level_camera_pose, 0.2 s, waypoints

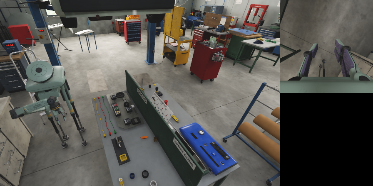R -813 1116 1027, 18 96 -22, -64 -6 -77, 52. Base. Camera 1317, 0 59 81, 100 0 0
R297779507518596478436494423052 B500500500

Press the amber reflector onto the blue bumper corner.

B565496567
